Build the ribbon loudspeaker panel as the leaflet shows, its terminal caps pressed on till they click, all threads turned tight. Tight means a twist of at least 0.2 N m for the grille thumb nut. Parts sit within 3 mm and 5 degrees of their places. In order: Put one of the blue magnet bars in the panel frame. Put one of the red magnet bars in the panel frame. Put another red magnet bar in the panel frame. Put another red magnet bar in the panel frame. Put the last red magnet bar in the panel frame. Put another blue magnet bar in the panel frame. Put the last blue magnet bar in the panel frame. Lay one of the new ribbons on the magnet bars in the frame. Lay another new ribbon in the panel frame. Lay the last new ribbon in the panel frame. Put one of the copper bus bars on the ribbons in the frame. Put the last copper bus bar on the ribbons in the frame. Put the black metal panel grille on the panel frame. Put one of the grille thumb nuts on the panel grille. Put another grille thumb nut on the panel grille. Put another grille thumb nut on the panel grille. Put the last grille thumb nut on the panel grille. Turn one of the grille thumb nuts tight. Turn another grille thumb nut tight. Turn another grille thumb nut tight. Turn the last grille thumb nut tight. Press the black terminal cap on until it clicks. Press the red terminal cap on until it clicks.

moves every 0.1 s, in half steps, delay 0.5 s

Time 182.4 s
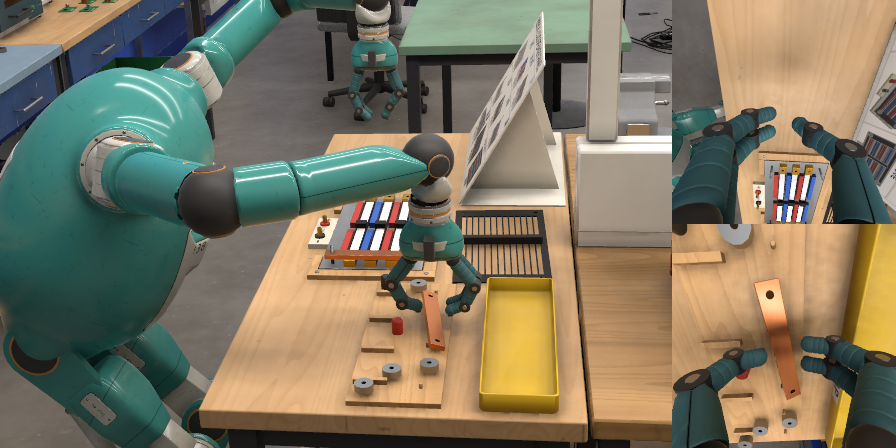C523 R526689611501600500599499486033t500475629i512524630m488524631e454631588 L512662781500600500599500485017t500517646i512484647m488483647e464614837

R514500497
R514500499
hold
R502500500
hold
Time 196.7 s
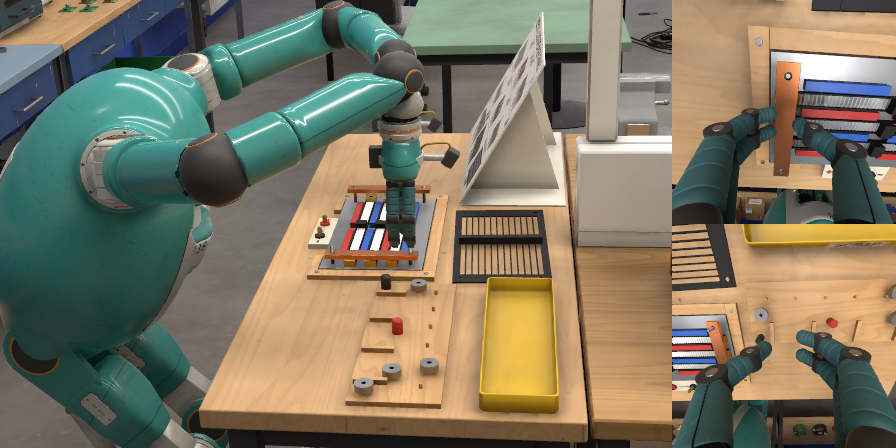C523 R517663629500600500488499401026t500478645i512521647m488521647e455621591 L518683731497600500485499401016t500518645i512484646m488484647e496623802

R514504518 L500500500t500485495i500510497m500511496
R530508537 Lt500495499i500503499m500504499
R552514563e558500545 Lt500501500i500499500m500499500
R568518582498500498500e574500565 L500496500t500502500i500498500m500498500e496488501
R574520593496500499500e582504581 L498478502t500503500i500497500m500497500e496482501
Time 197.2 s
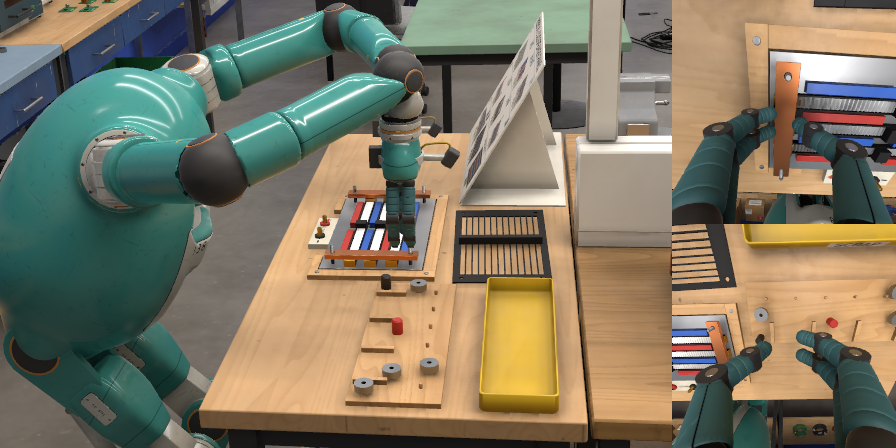C523 R517663629500600500488499401026t500478645i512521647m488521647e455621591 L518685731497600500485499401016t500518645i512484646m488484647e496625802

R574520593e577506590 L500458508t500503500i500496500m500496500e493478506
R574520593498500498500 L495444536500500498500m500496500
R574518593498500498500 L491440567
R576518595496500499500 L489452596m500499499
R574520595 L485466609500500500500
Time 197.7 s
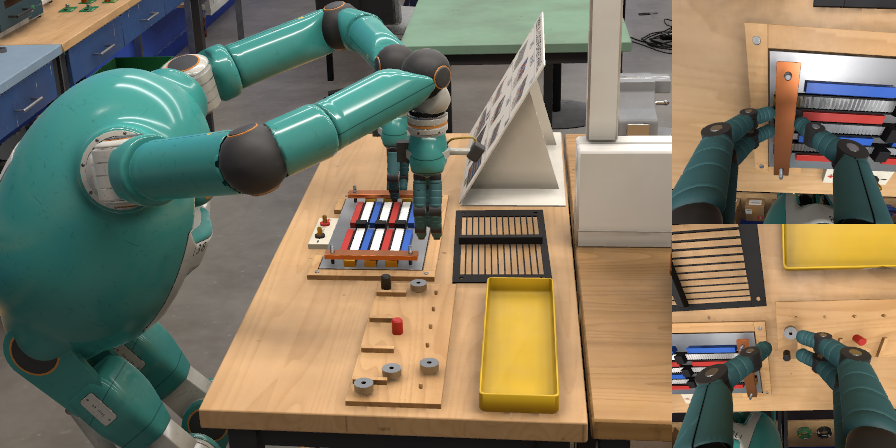C523 R530666644500600499488499401026t500478645i512521647m488521647e467622601 L518684731497600500485499401021t500520646i512482647m488482647e496624802

R565520581 L487474605
R554520565 L488476592502500498500
R542522549497500496500 L487478588e439494561
R524528528 L486478595e434494558
R510528510500500498500 L488478590500500500500e437494550
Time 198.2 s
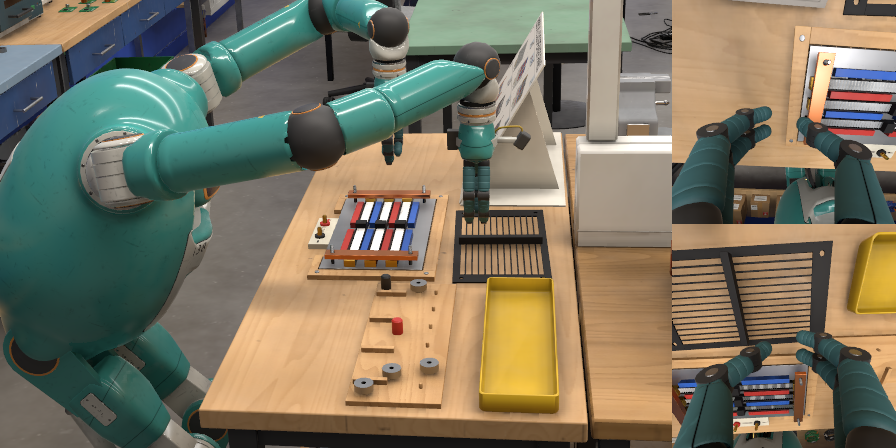C523 R550672670499600496488495401026t500478645i512521647m488521647e486624629 L516670747498600499485499401027t500523646i512479647m488478647e489618814

R504518499 L493484565e456500533
R502504500 L495490538
L499496516
hold
hold
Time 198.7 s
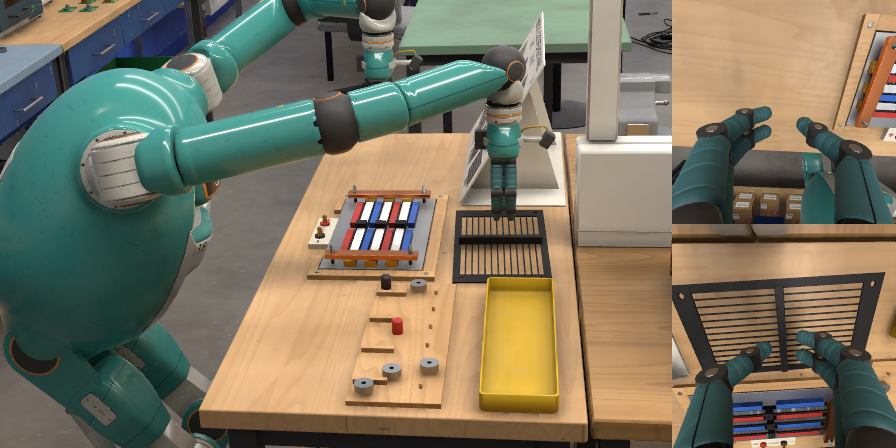C523 R561679683499600494487494401026t500478645i512521647m488521647e493628657 L513664774500600500485500401027t500523646i512479647m488478646e472617833

hold
L500500500
R498506500
R494518499
R491530498
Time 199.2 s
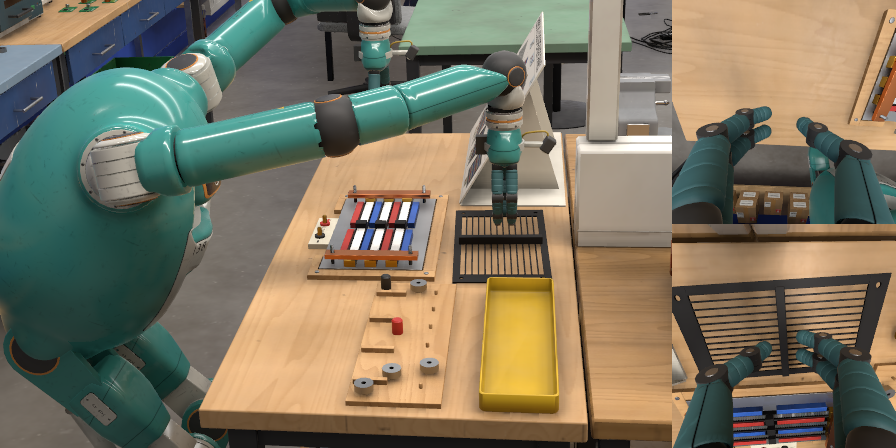C523 R561680683499600494487494401026t500478645i512521647m488521647e493629657 L513662781500600500485500401027t500523646i512479647m488478646e465617838

R492536500
R496534501
R498530500
R500520500
R500510500
hold
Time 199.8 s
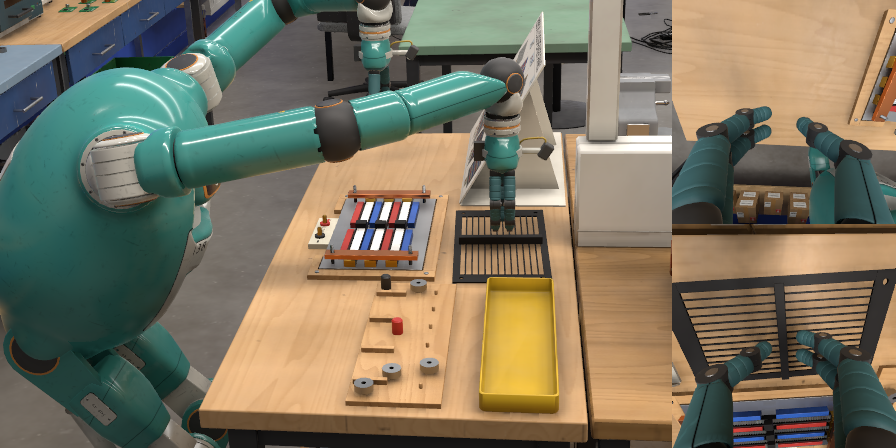C523 R560684683499600494487494401026t500478645i512521647m488521647e493631654 L513662781500600500485500401027t500523646i512479647m488478646e465617838

R500502500
hold
hold
R500502498500498500500t500502501i500497500m500497500
Rt500504501i500494500m500494500
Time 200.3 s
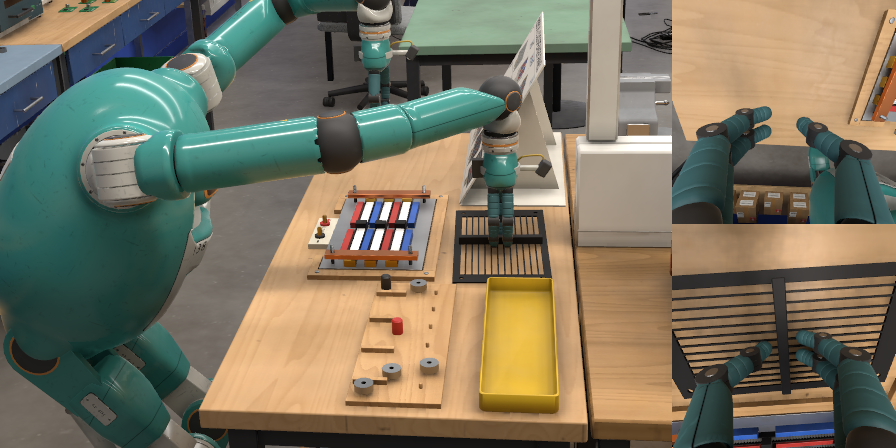C523 R560690683500600495487495401026t500478645i512521647m488521647e493634652 L513662781500600500485500401027t500523646i512479647m488478646e465617838

Rt500505500
Rt500506500i500494500m500494500
Rt500506500i500494500m500494500
Rt500506500i500494500m500494500
Rt500506500i500494500m500494500
Rt500502499i500498499m500498499
R500500500t500509496i500493497m500492497
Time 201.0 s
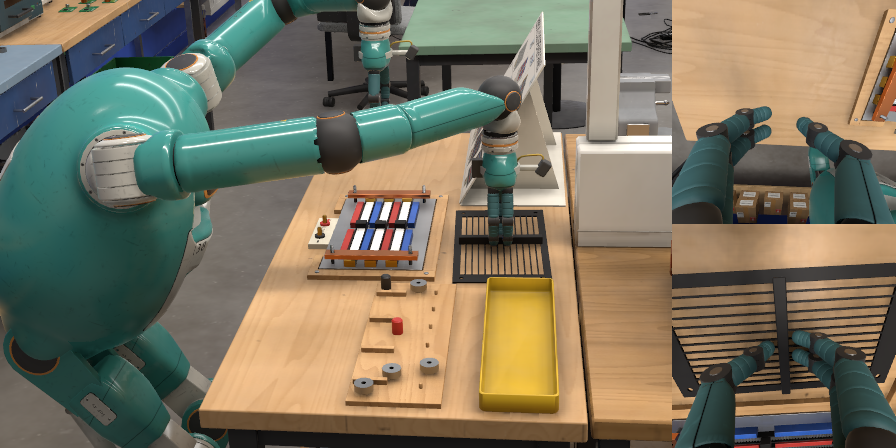C523 R559690683500600495488495401018t500482646i512516647m488516647e493634651 L513662781500600500485500401027t500523646i512479647m488478646e465617838

R500494500t500517492i500487494m500487494
R500476500t500522488i500484492m500483491
R500452500t500521489m500483492
R500430500t500521489i500483492m500483492
R495414503
R475412509
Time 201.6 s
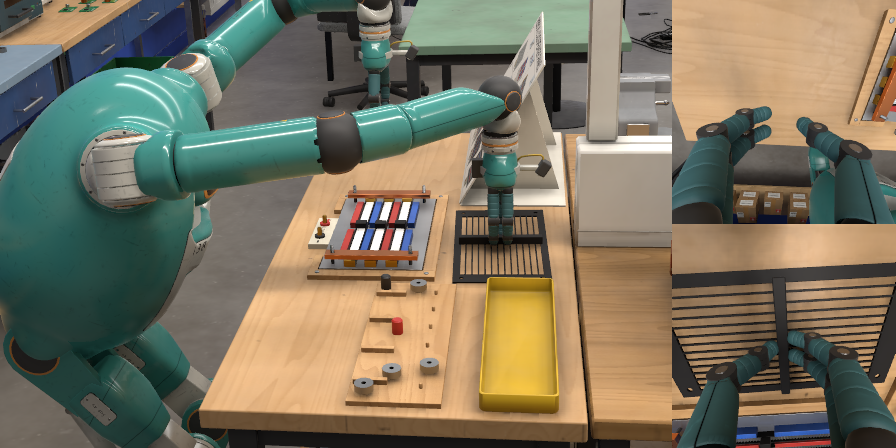C523 R559690683500600495488495401008t500486646i512511647m488511647e493634651 L513662781500600500485500401027t500523646i512479647m488478646e465617838

R454422513498502500500
R431452520
R415478525500502502500
R402494528500502502500
R390498532500504502500
